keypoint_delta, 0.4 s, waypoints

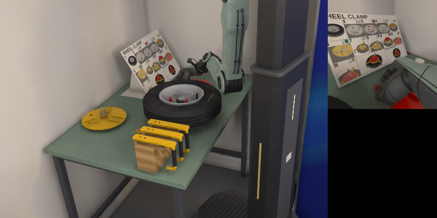R 6 869 1871, -59 80 -15, -24 0 97, 15, tips 19 32 149, 20 81 150, 8 52 89, -13 48 80. Base. Camera 1647, -4 47 88, 100 8 0

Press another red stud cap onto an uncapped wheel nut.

R508508502484488502487487493t500500500i500500501m500500500r500500500 B500500500
